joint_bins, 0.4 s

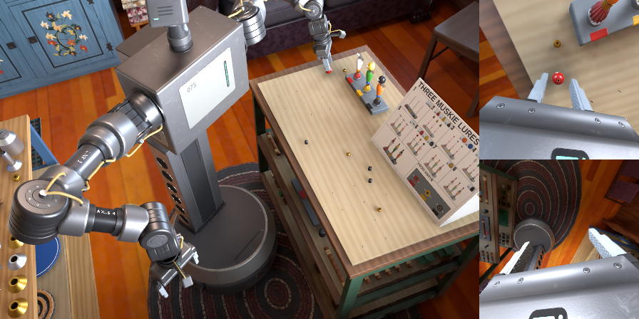R joints -41 122 21 131 -56 3 149, 366 -430 241, 0 0 -100, 0 -100 0, 110. L joints 105 128 -130 98 -47 -11 -98, 127 704 59, 25 12 -96, 42 -91 0, 43. Torso joints 808. Base. Camera 857 -604 1355, -44 41 -80, 76 64 -9

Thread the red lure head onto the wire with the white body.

128 128 128 128 128 128 128 255 141 126 106 117 141 126 124 99 128 128 128 128
